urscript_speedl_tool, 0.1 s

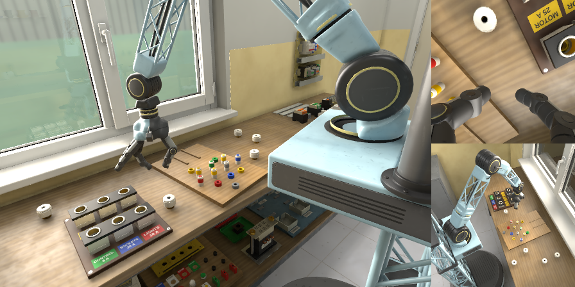R -230 433 806, -1 100 0, -99 -1 -12, 36, tips 0 -31 176, 30 125 157, 0 29 178, -30 124 158. Camera 544, -2 41 91, 100 5 0

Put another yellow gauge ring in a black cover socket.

speedl(in_tool([-0.121, -0.190, 0.007, 0.00, 0.00, 0.00]), a=5)
rq_move(195)
set_thumb([0.000, 0.000, 0.000])
set_index([0.000, 0.000, 0.000])
set_middle([0.000, 0.000, 0.000])
set_ring([0.000, 0.000, 0.000])
